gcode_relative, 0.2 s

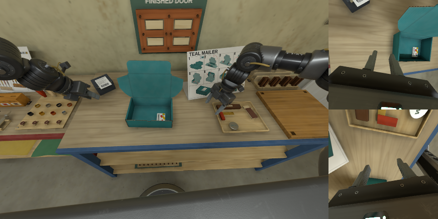R 520 -307 110, -3 21 -98, -94 -33 -4, 75. L 553 287 210, 39 -28 -88, -27 -95 18, 35. Base. Camera 125 -7 618, 62 -6 -78, -9 -100 0

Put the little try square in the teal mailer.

T1 G91 G1 X-1.2 Y-37.9 Z-15.8 A1.4 B1.3 C-8.5 S75.3
T2 G91 G1 X0.0 Y-0.3 Z0.1
